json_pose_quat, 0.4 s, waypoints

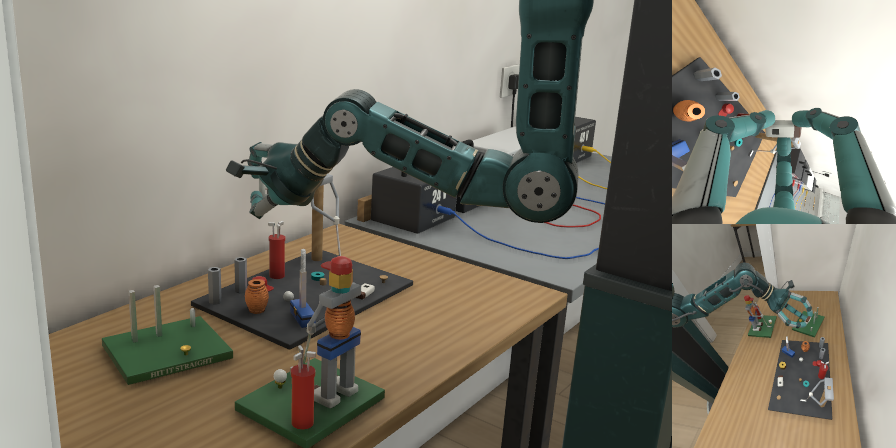R 485 65 226, 85 -33 -40, 6 -71 70, 27, tips 0 -21 151, 17 10 150, -21 12 152. Camera -384 936 606, 60 -72 -34, -77 -64 2
{"arm": {"position": [0.485, 0.065, 0.226], "rotation": [0.317, 0.811, 0.209, 0.445], "gripper": 0.027, "thumb": [0.000, -0.021, 0.151], "index": [0.017, 0.010, 0.150], "middle": [-0.021, 0.012, 0.152]}}

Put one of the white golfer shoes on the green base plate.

{"arm": {"position": [0.494, 0.105, 0.243], "rotation": [0.393, 0.644, 0.465, 0.464], "gripper": 0.012, "thumb": [0.000, -0.018, 0.149], "index": [0.012, 0.007, 0.147], "middle": [-0.011, 0.006, 0.147]}}
